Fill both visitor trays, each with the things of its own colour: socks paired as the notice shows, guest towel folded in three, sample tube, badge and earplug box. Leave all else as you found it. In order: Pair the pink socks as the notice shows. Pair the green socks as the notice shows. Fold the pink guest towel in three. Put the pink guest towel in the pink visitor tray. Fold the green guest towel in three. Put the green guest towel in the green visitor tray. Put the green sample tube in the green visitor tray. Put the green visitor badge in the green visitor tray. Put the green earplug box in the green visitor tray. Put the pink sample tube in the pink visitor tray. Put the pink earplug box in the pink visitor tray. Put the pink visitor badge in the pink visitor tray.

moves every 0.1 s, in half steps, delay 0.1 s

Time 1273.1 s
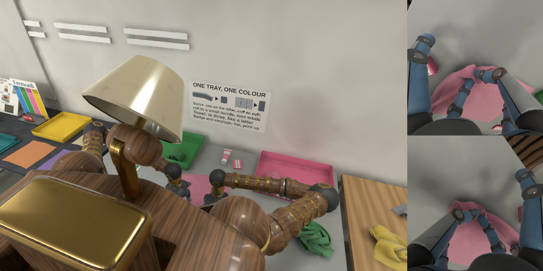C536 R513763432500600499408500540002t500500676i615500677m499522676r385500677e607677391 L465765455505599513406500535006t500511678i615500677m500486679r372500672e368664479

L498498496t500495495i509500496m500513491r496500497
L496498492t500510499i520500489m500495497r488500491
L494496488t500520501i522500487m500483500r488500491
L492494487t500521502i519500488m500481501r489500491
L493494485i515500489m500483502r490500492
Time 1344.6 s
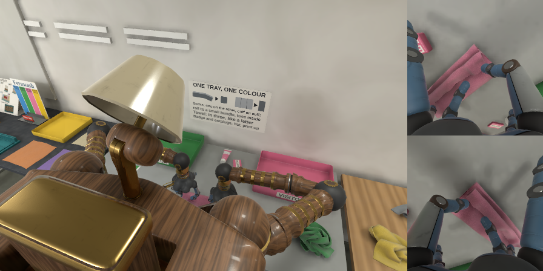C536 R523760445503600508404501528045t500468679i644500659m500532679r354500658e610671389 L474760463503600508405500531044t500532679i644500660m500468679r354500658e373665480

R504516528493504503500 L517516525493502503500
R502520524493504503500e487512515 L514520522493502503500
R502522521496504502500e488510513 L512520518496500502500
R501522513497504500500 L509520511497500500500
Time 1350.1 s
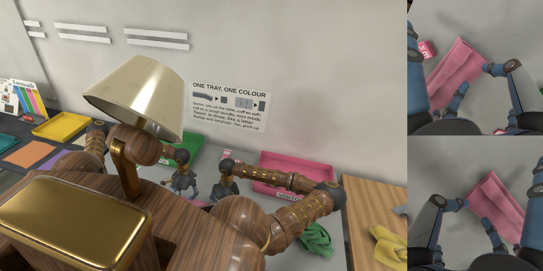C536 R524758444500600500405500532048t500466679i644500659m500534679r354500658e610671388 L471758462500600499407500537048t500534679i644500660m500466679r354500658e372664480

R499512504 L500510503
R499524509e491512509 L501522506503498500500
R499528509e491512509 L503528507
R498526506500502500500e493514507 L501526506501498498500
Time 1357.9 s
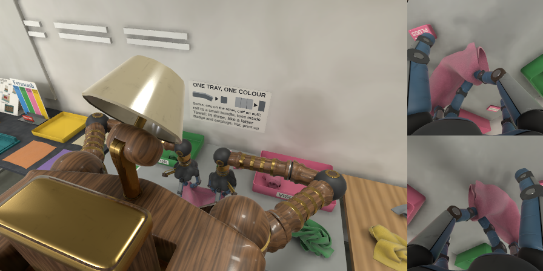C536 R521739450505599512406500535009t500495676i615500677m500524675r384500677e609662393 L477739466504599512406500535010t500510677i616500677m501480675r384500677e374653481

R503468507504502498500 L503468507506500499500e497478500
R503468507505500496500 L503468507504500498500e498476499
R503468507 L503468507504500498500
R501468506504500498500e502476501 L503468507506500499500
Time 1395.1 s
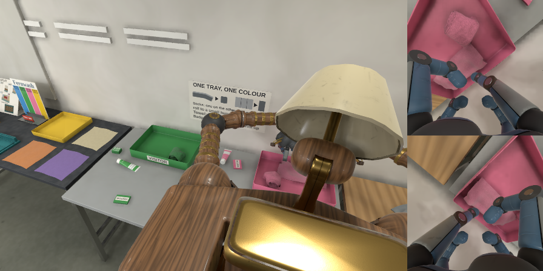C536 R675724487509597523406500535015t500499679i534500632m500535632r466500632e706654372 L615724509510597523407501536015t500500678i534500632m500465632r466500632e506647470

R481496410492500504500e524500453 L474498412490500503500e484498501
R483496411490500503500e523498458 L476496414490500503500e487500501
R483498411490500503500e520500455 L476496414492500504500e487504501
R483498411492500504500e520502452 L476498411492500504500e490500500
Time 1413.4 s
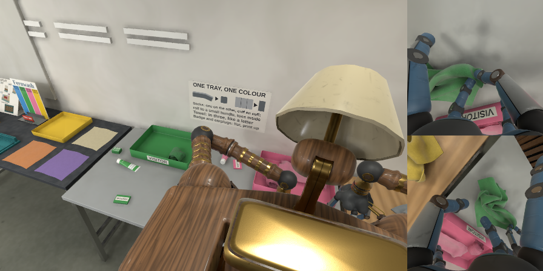C536 R647725403500600500407500536043t500468679i643500661m500531678r354500657e721653329 L585758425501600501400501497002t500510679i615500677m499489679r384500677e495666470

R472502504e497506528 L445494515499512502500e444488496
R472502504e494504528 L445496512500512500500e442484495
R472502504 L445496512500512500500m501525484
R472502504 L445494515499512502500
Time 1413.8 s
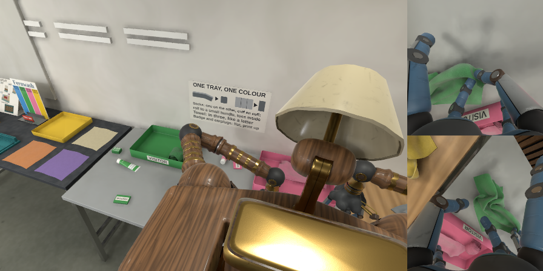C536 R642726405500600500407500536043t500468679i643500661m500531678r354500657e720653335 L573758428501600500400501506002t500510679i615500677m499489679r384500677e482662470

R472502504 L445494515499514502500
R473504503 L445494515502514501500
R473504503502498501500 L445494515502512501500e448474487
R472502504 L446494513500512500500
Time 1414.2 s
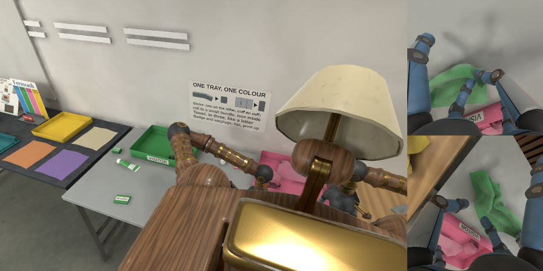C536 R636727406500600500406500535043t500468679i643500661m500531678r354500657e718654342 L561756432500600500401500516002t500510679i615500677m499489679r384500677e468658467

R473502503500500500500 L446494513499512502500
R473504503 L445496515499512502500
R472504504 L446496513500512500500
R473502503 L447494511500512500500
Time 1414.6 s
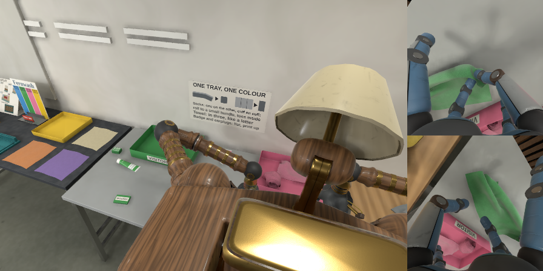C536 R630728407500600500406500535043t500468679i643500661m500531678r354500657e717656348 L549755436500600500403500526002t500510679i615500677m498489679r384500677e455653463

R476502502 L452494512502512501500e454474479
R482502502 L459496510502510501500e464476481
R487500501 L471496506500506500500e472484484
R490500500 L480496503500504500500
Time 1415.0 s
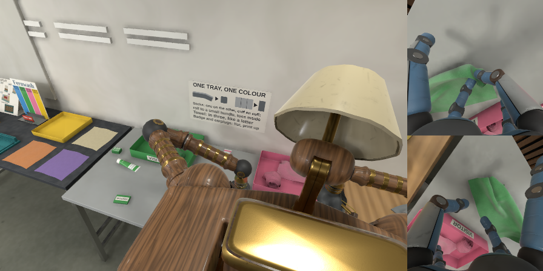C536 R626729408500600500406500535043t500468679i643500661m500531678r354500657e715657354 L539755438500600500406500534002t500510679i615500677m498489679r384500677e445648458

L489498502
hold
hold
hold
hold
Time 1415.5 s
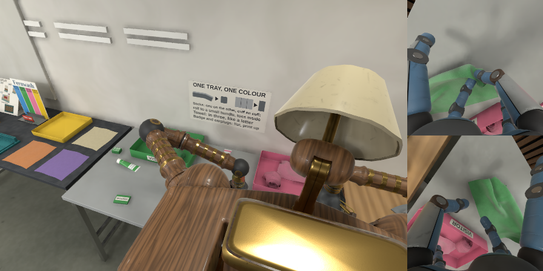C536 R625729408500600500406500535043t500468679i643500661m500531678r354500657e714657355 L537754439500600500406500535002t500510679i615500677m498489679r384500677e442646456

hold
R500500497 L501500498
hold
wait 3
R488500506500498500500t500502499i503500497m500498499e495496516 L492498501500502500500
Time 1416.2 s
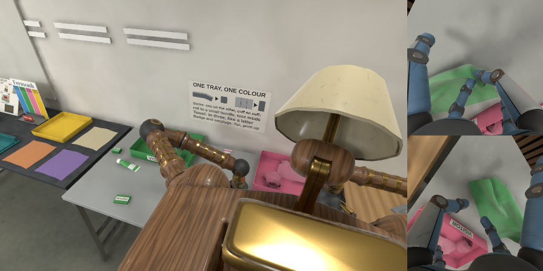C536 R625729408500600500406500535043t500468679i643500661m500531678r354500657e714657355 L538755439500600500406500535002t500510679i615500677m498489679r384500677e442647456

R474502516500494500500t500507497i501500499m500492496r503500503e486498537 L482498504
R461504526500492500500t500502499i503500497m500498499r501500501e476504554 L471498509500502500500
R452506532500490500500t500506498i501500499m500491497r503500503e468506565 L465498514500504500500
R445508535500488500500t500509496i498500501m500487494r506500505e465510569 L461498516500504500500
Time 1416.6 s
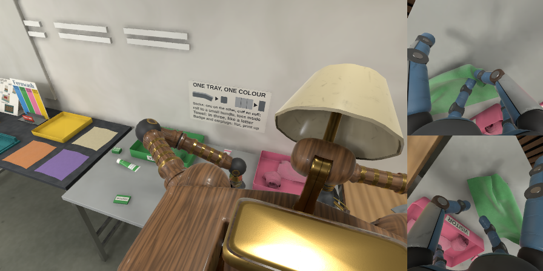C536 R619730413500600500405500531035t500472677i641500662m500527676r355500658e711656362 L533754441500600500407500537002t500510679i615500677m498489679r384500677e438645454

R442506539502488501500t500512495i494500504m500483492r510500508e458504571 L458496517500504500500
R442506539502488501500t500497502i506500494m500504503r498500498e455510569 L458496514500504500500
R442506539502486501500t500490505i507500494m500514507r494500495e452510566 L458496514500504500500
R442506539502486501500i510500492 L458496514500504500500
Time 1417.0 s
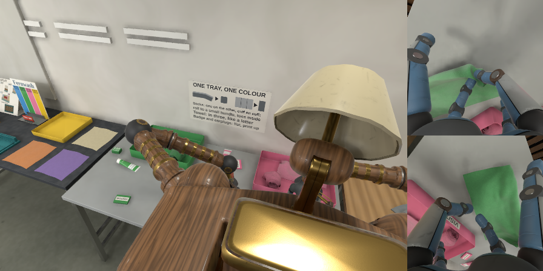C536 R606732422500600500402500521020t500478675i635500667m500517673r360500663e702658378 L524754445500600500408500540002t500510679i615500677m498489679r384500677e430642448

R442508539502488501500 L459498515500504500500
R442508539502488501500i505500496 L459498515500506500500
R445508539503486500500i505500496 L459498515
R445506539503486500500i505500496e448498551 L459496515502504501500
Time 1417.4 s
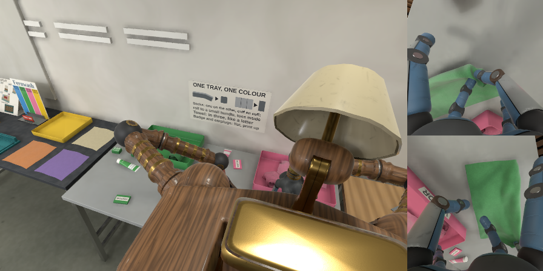C536 R593734432500600499401500511040t500470679i641500662m500530678r354500658e691660392 L515754449500600500410501543002t500510679i615500677m498489679r384500677e422638441

R443506538502488501500i505500496 L459496515502504501500
R442506539502488501500 L459496515500504500500e476482472
R444506541502488501500 L459496515500504500500
R445508539502488501500 L459496515500504500500
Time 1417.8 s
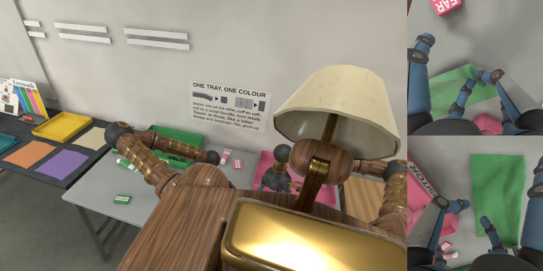C536 R580735441500600500400500501040t500470679i645500659m500530679r354500658e679660404 L505753453500600500411500546001t500510679i615500677m498489679r384500677e416635434

R443508538502486501500i502500498 L459496515500504500500
R443506538502486501500 L459496515502506501500
R445506539502488501500e441498534 L459496515
R451506534503490500500e447496529 L466496513500504500500
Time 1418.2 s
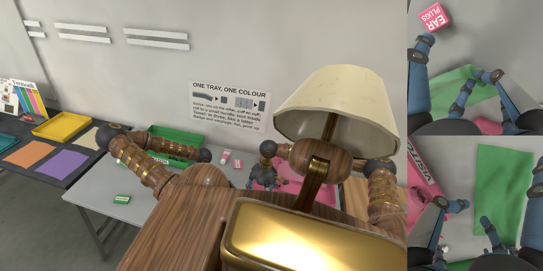C536 R567738451500600499400500491040t500470679i644500659m500530679r354500658e666662412 L496753457500600500413500549001t500510679i615500677m498489679r384500677e410632427

R460504528503490500500i503500497 L470496511
R472502519502492501500 L478498506
R481502513 L486498505502502501500
R489500505502498501500 L494496501
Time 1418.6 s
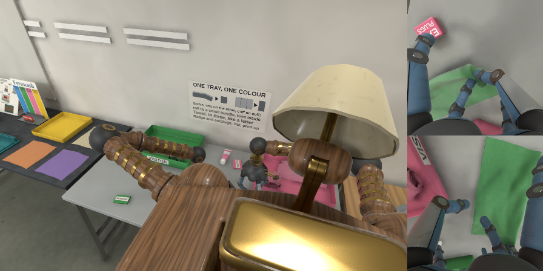C536 R559739457500600499401500484040t500470679i644500660m500530679r354500658e656662418 L490753459500600500414501551001t500510679i615500677m498489679r384500677e407631422

hold
hold
hold
hold
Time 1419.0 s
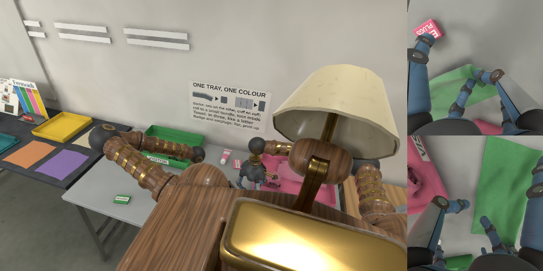C536 R558739458500600500401500483040t500470679i644500660m500530679r354500658e654662418 L489753460500600500414500551001t500510679i615500677m498489679r384500677e407630422

hold
R504498498 L502498497
Le505498506
hold
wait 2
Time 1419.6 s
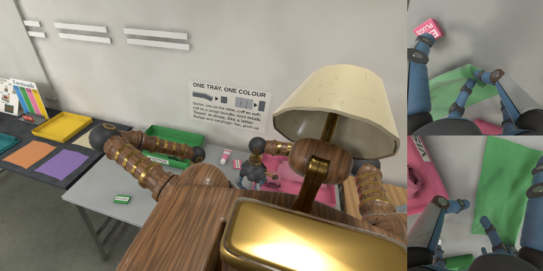C536 R558739458500600500401500483040t500470679i644500660m500530679r354500658e655662418 L489753460500600500414500551001t500510679i615500677m498489679r384500677e407630422

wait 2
R492502504500496500500 L501498498501498498500
R481506513500492500500 L500498497502494497500
R468508521500488500500 L498500496505490494500
R460510525502484501500e453500518 L498500496507486490500
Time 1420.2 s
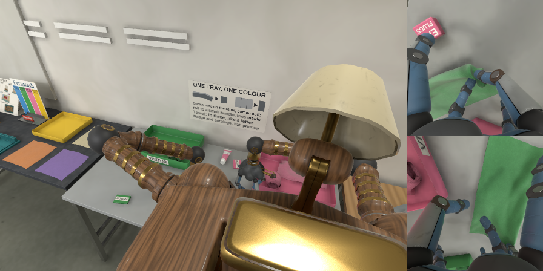C536 R555740460500600499402500479040t500470679i644500660m500530679r354500658e652663419 L489753460502600501413501549001t500510679i615500677m498489679r384500677e406630421

R456512530503482500500 L499500494507484490500
R454514533503482500500 L499498494507484490500
R453514535502482501500 L500500497508484489500
R453514535502480501500 L501500496508484489500
